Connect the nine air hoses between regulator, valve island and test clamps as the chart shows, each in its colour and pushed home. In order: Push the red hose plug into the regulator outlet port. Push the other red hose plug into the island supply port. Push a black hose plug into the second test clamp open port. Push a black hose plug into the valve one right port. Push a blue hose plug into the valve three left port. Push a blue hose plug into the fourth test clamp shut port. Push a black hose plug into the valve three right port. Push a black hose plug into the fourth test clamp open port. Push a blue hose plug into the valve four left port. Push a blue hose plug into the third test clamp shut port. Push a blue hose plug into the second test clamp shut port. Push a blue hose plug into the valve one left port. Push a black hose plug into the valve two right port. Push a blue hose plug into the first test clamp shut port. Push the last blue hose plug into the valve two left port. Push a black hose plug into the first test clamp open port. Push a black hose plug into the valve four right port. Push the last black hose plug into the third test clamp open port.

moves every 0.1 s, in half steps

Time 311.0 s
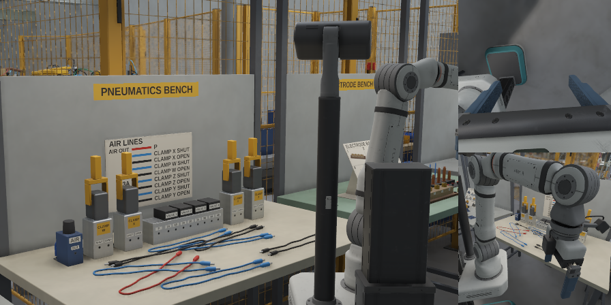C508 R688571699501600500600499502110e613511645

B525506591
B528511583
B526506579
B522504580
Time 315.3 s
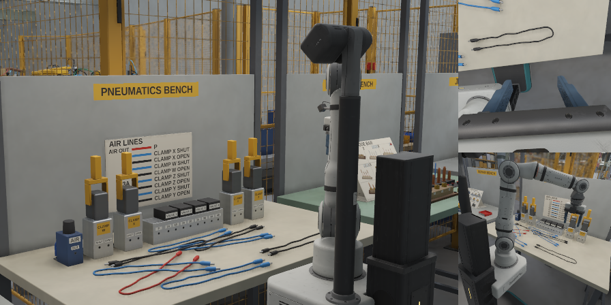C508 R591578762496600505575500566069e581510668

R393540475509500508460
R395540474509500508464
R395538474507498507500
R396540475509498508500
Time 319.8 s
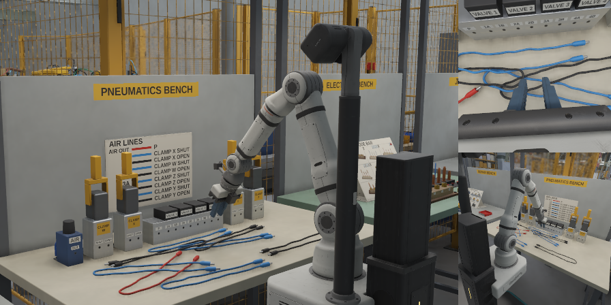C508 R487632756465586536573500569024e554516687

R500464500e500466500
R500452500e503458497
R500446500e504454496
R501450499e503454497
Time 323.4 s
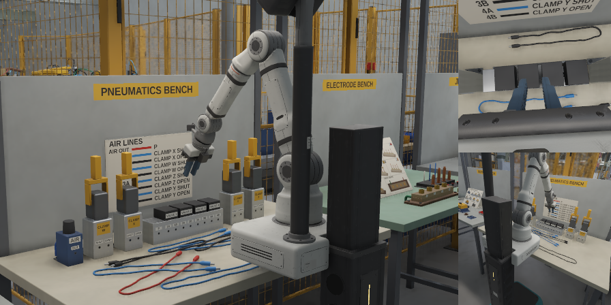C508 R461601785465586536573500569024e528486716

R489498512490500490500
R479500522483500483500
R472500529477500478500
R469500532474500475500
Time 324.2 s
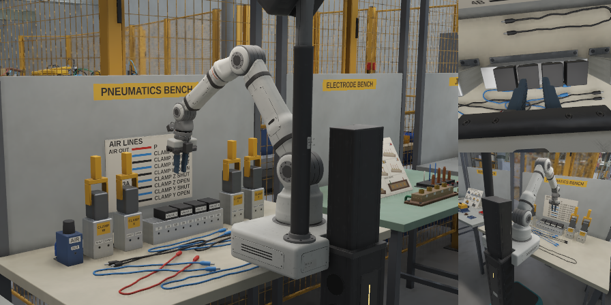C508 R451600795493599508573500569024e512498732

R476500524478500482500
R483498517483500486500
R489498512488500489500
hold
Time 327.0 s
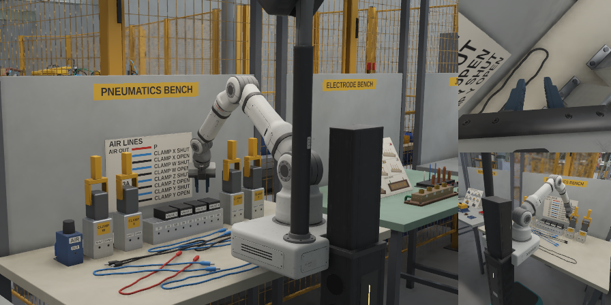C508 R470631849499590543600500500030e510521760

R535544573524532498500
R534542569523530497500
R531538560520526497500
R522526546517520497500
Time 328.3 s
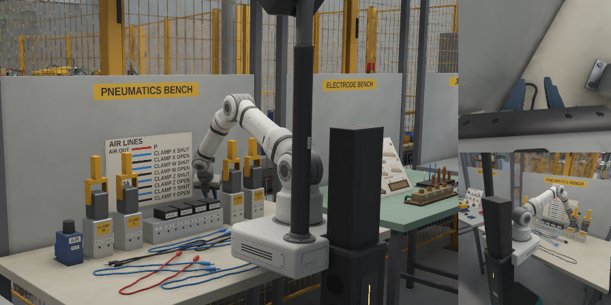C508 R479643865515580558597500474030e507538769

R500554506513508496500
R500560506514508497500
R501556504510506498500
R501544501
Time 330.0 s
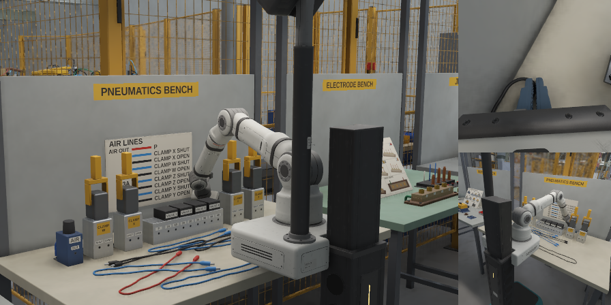C508 R478658867520574565595501470005e503551772

hold
R506498500
R504476501499498499500
R501440504499498499500
R499406501
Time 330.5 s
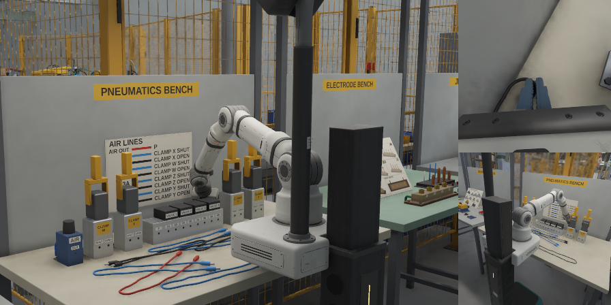C508 R478652867520574564596500471005e504547771

R499390496497500500500
R497388492496500501500
R495392485493500504500
R494394477492500506500
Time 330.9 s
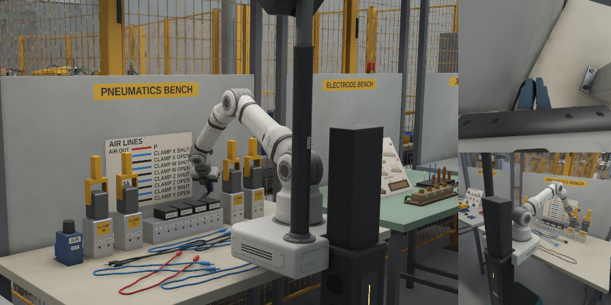C508 R478630865518576562596501471004e507531765

R492400470489500506500
R489402465487500507500
R488406463486500509500
R489406462486500509500
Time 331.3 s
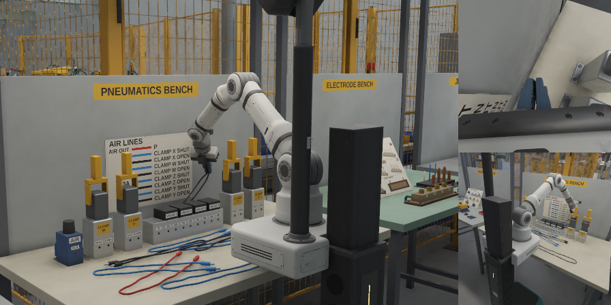C508 R476609858514582556596504471004e512517757

R491406463486500509500
R489404462486500509500
R488404463486500509500
R488406463485498507500
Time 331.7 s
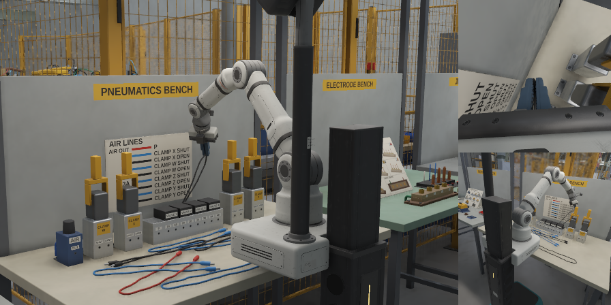C508 R473589850508588547595507471004e516507749

R488406463485498507500
R488406463486498509500
R489404462486500509500
R489404462486500509500
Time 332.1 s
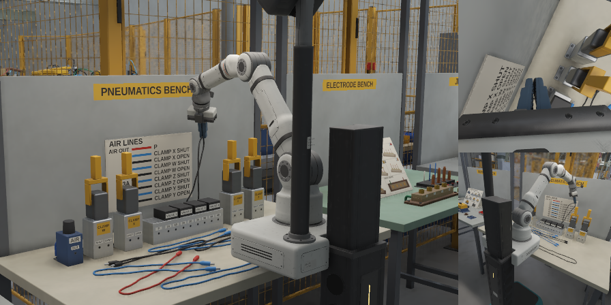C508 R471570843502592538595510471004e520501743

R488404463486498509500
R488406463486498509500
R491406463486498509500
R491406463486498509500
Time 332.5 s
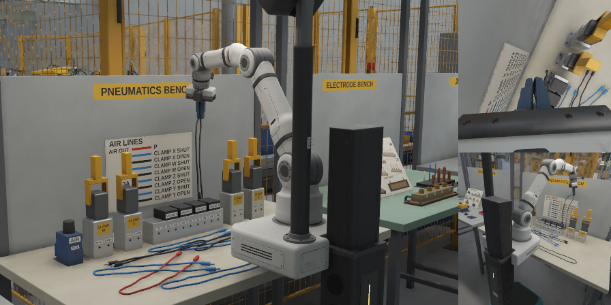C508 R469550835496596529595513472004e522498740

R489406465486498509500
R488410466486498509500
R490424470487498507500
R494444477490498504500
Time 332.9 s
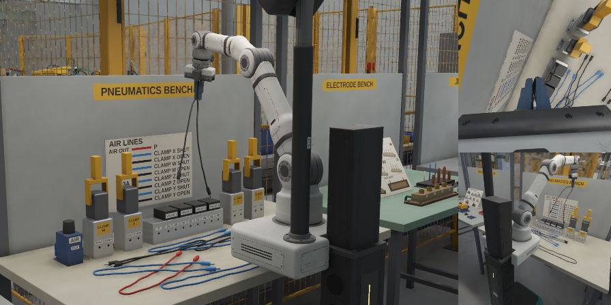C508 R466531827490597520595516472004e521499741

R497468486
R497486494
R499496499
hold
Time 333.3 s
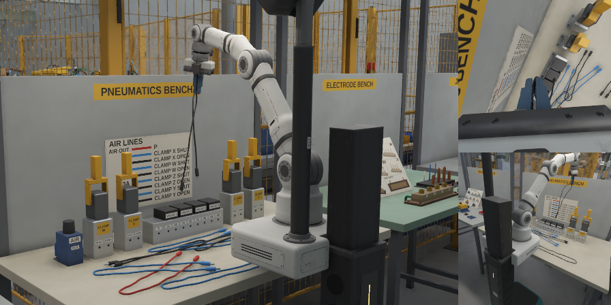C508 R466527826489598518595516472004e521500742

hold
hold
R502500477497500500500
R505500452494500497500
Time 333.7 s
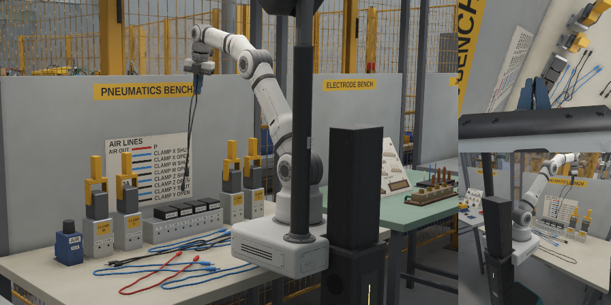C508 R466528824489598517595516472004e521499740

R507498421491500494500
R508500399490500493500
R509502387489500492500
R511500382487502493500
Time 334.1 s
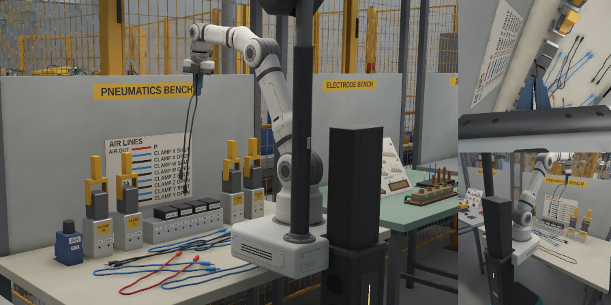C508 R468528805493599511595510471004e526490727

R511502382487502493500
R512506384487502493500
R514510385490500493500
R515514387491500494500
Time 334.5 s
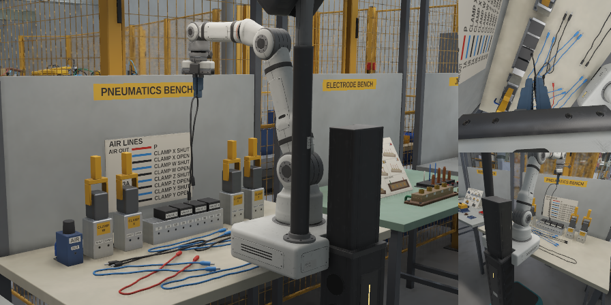C508 R470529781498600504595503470004e534483712

R519518388493502496500
R521524389
R521528392
R522530394497500500500
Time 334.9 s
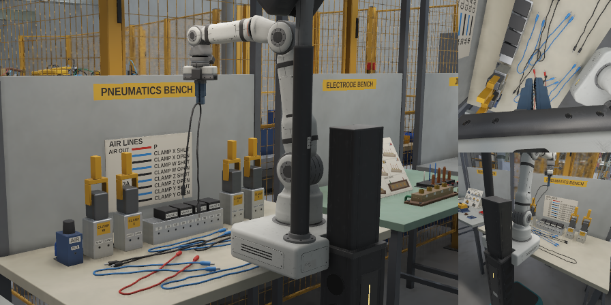C508 R474534758500600501595500469004e545479698

R524532395
R524534395
R524534395
R524534395497502500500
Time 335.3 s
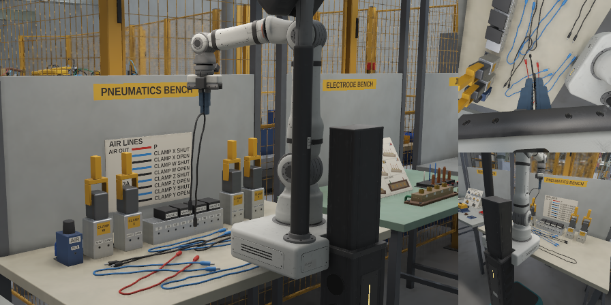C508 R479542736500600501595500469004e558479687

R527538398
R531544405
R543558430493500499500
R554574461487500496500
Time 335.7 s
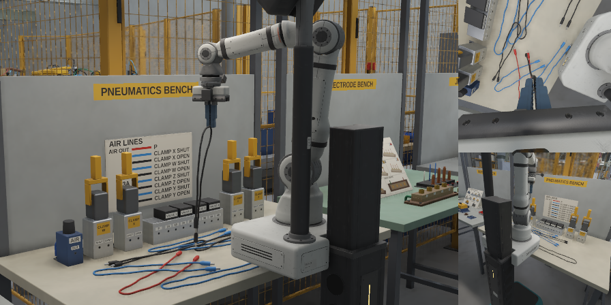C508 R486552717501600499595499468004e571480683

R561582503484500496500
R563580533486500495500
R562576548486500495500
R559576554486500495500
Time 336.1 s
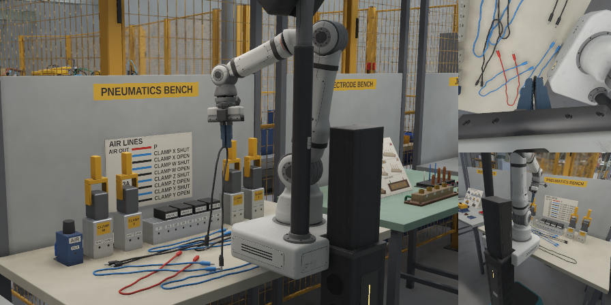C508 R499569721504599488595493468004e570481679

R559576557486500495500
R560576556486498492500
R560576556487498493500
R559576557487500493500
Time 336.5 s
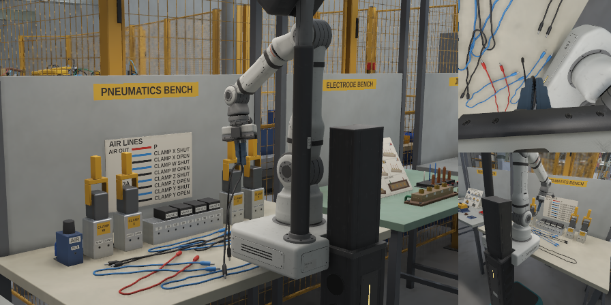C508 R511585733508597477594485470004e558479686

R559576557487500493500
R560576556487500493500
R562576557489500495500
R560576558491500497500
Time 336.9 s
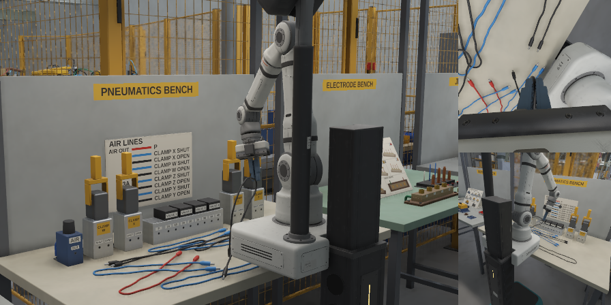C508 R524601744511594468593479471004e547480704

R559576557
R559578557500500500500
R560578558503500503500
R559578560504500504500
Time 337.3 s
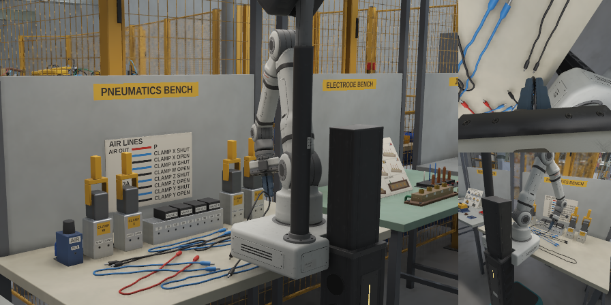C508 R536617756510593466593479471004e544486725

R559578560507500507500
R559578560511500508500
R562578560511500508500
R562580560511500508500
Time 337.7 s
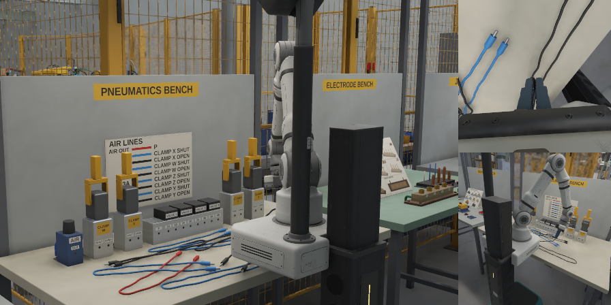C508 R549633767504596471594486469004e550494743

R559580560513500510500
R556578557513502507500
R546572547510502504500
R535566536506500503500
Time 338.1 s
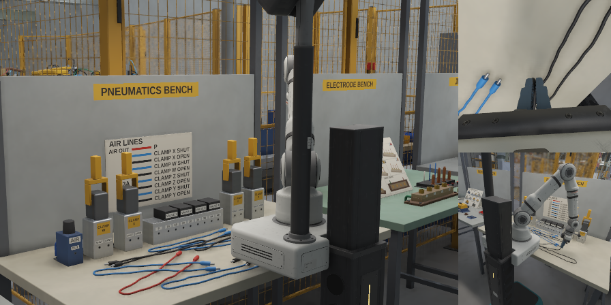C508 R560649778499597478594494467004e559505758

R523554525
R516540515
R507520507
hold
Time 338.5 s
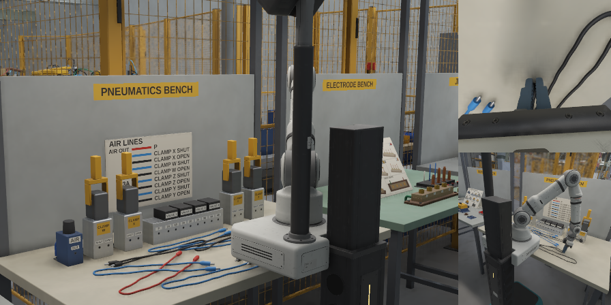C508 R564657782498598478595495468004e562512765

hold
hold
hold
R499504501503500500520
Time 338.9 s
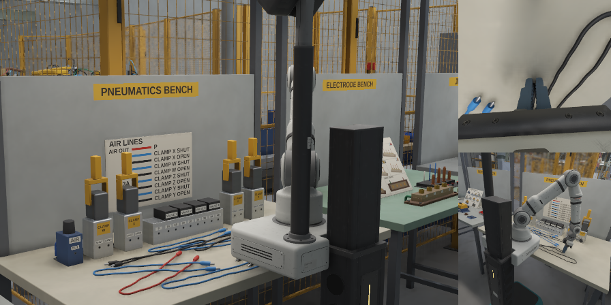C508 R564657782498598478595495468004e562512764

hold
R499504501
hold
hold
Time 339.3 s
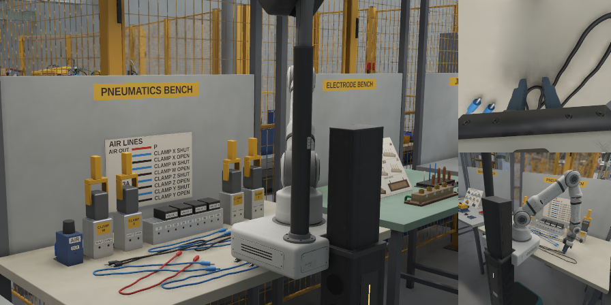C508 R563658782498598479595495468024e562513765

hold
R500492500
R500472500
R494448497500496500500
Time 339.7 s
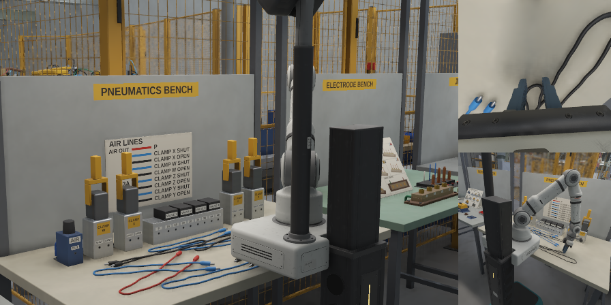C508 R563656782498598480595495468024e562511763

R480432492503484500500
R464432488506474500500
R454448484506466500500
R449462481506462500500
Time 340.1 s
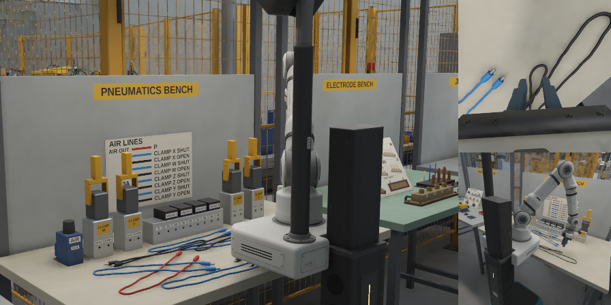C508 R557643780501599483599496484024e556500752

R449468481508460500500
R447468480510460501500
R447468480507460501500
R447468480506462503500
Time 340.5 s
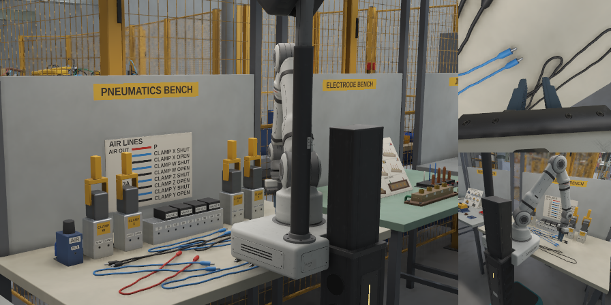C508 R546636776505599490599496513024e548494742

R446468481507462504500
R447468480507462504500
R449468481507460504500
R449468481507460504500
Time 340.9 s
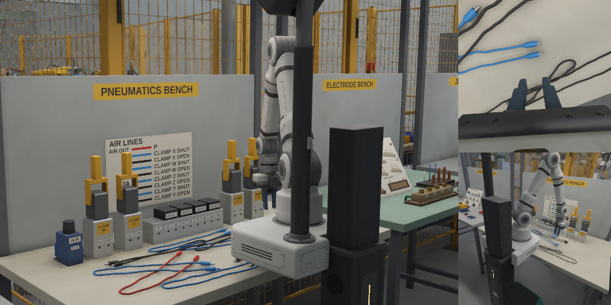C508 R535629771505600497592497540024e543488732

R447468480506460506500
R447468477506462506500
R447468480506462508500
R447468480506460508500
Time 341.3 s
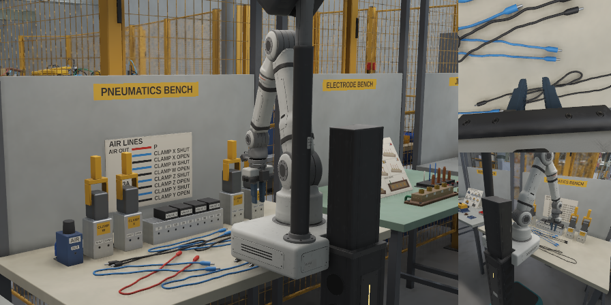C508 R524623767501600502577497564024e541484721

R447468480504460507500
R447468480504462507500
R447468480504462507500
R447466480503460508500
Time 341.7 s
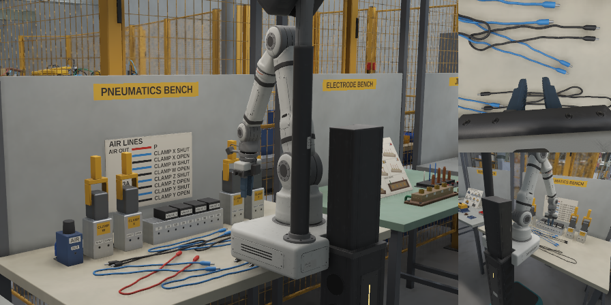C508 R513616763496600506556498583024e542482712

R447466480503460508500
R447468480502460510500
R447468480500462508500
R447468480500462508500
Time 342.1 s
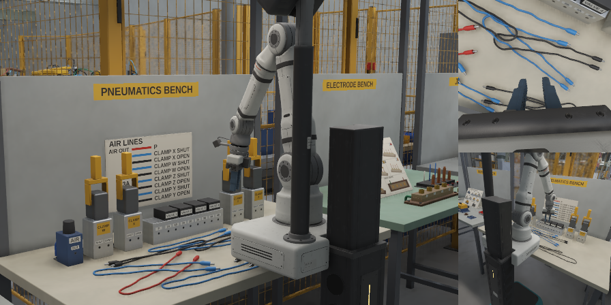C508 R502609758488599505530499595024e543481705

R447468480500460508500
R447468480500460508500
R447468480499462510500
R450468480499462510500
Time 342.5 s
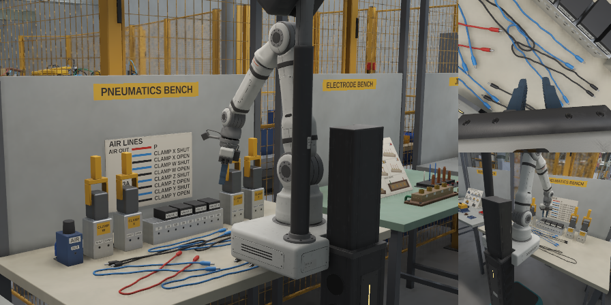C508 R491602754481598501502500600024e544480702

R454470481497464509500
R460474484499470507500
R470482488499478504500
R480488492499486504500
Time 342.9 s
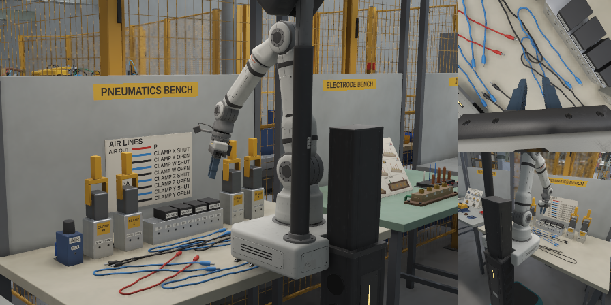C508 R482597750477597496480500598024e544480701

hold
hold
R500500500500500500500
hold
B499500500
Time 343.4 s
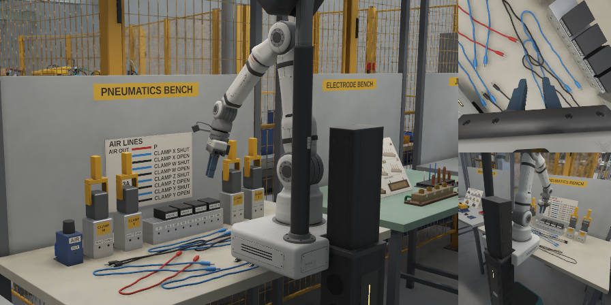C508 R481596750476597494477500597024e544480701

B492500500
B480500500
B469500500
B461500499
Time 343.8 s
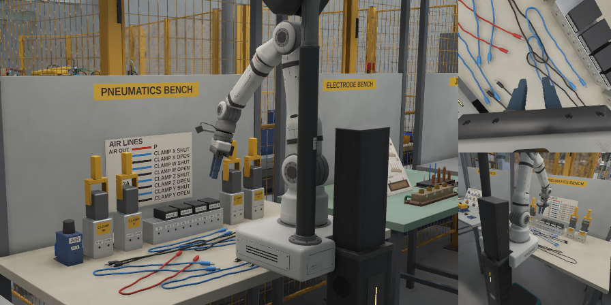C508 R486596744476597494477500597024e549480695

B455500499
B452500499
B452500499
B455500499
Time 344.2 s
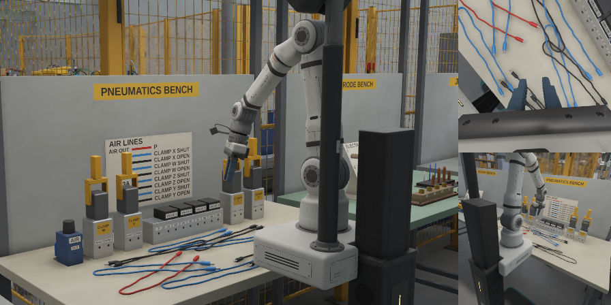C508 R499596730476597495478500597024e562480681

B462500499
B472500499
B484500499
hold
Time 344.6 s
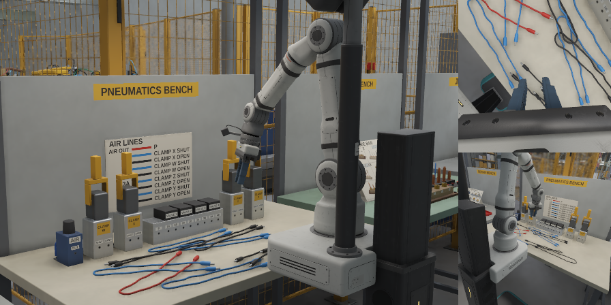C508 R507596721476597495478500597024e570480672

hold
hold
hold
B500500500
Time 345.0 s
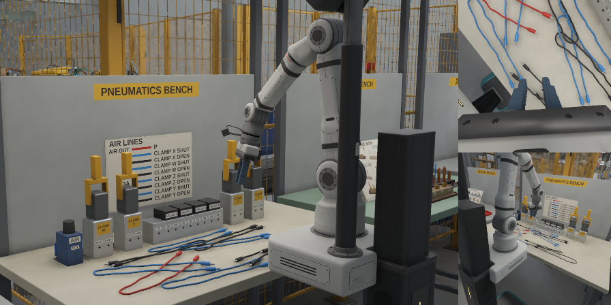C508 R507596721476597495478500597024e570480672

R500508500e500508500
R500520500e500520500
R500536500e500534500
R499548501e497542503
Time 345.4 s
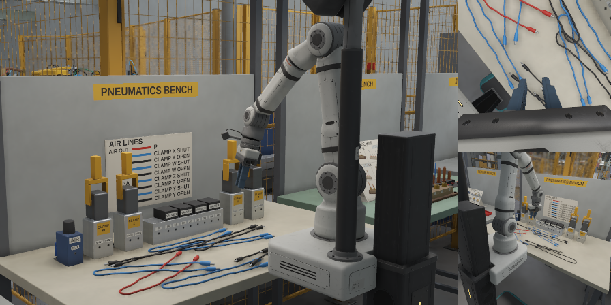C508 R507600721476597495478500597024e570484672

R500554500e494546506
R500548500e497544503
R501542499e501542499
R501540499e501542499
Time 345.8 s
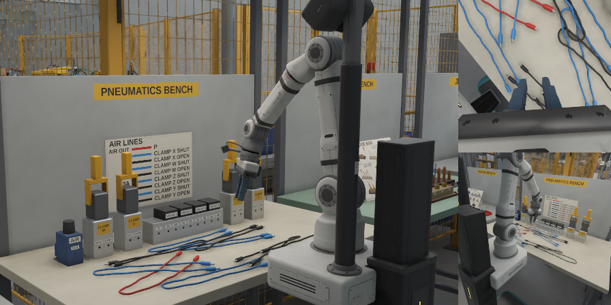C508 R507611721476597495478500597024e569493673

R500544500e500542500
R500542500e500544500
R500542500e501544499
R500542500e500544500
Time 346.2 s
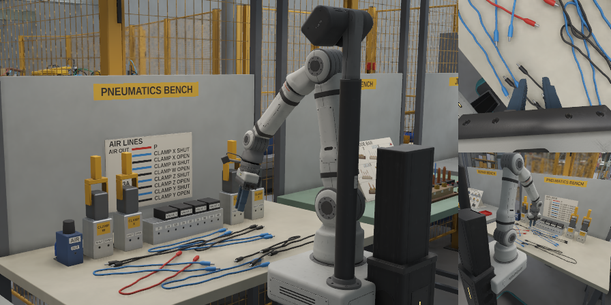C508 R507620721476597494478500597024e569502673

R500542500e500544500
R500536500e504542496
R500524500e507536493
R500510500
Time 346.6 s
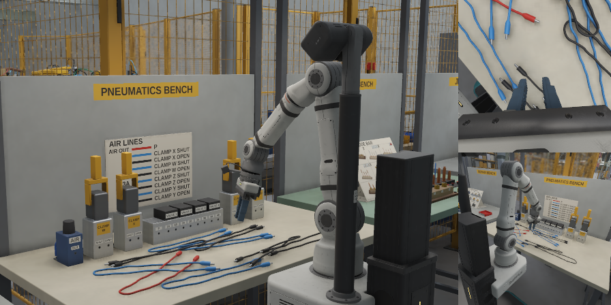C508 R507627721476597494478500597024e570511672

hold
hold
hold
hold
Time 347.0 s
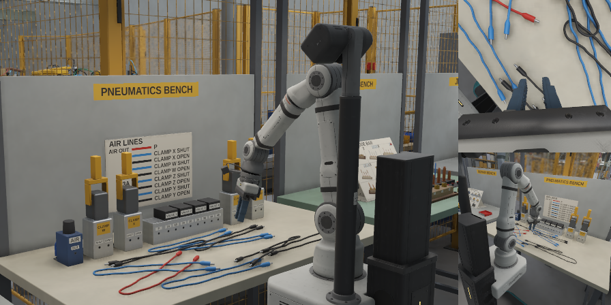C508 R507627721476597494478500597024e570511672

R494502500500508500500
R486504500500516503500
R476508499499526504500
R470510499499532504500
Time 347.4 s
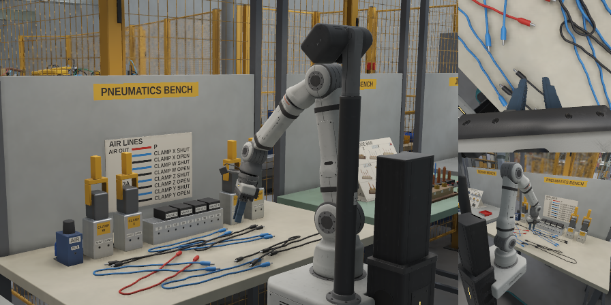C508 R504628721474597497488500599024e569511672

R466510501500538506500
R463510501501540504500
R465510499501540504500
R463510501502538507500
